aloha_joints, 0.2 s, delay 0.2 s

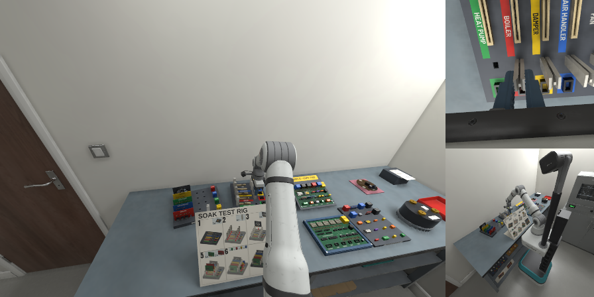R joints 16 49 85 0 47 -100, 656 -172 91, 0 -1 -100, 100 -9 0, 13. Torso joints 583. Base. Camera 13 136 791, 86 -13 -49, -15 -99 0
[0.279, 0.847, 1.478, -0.008, 0.815, -1.751, 0.11, 0.583, 0.000, 0.000, 0.000]

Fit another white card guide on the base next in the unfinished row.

[0.279, 0.848, 1.477, -0.008, 0.816, -1.750, 0.22, 0.583, 0.000, 0.000, 0.000]
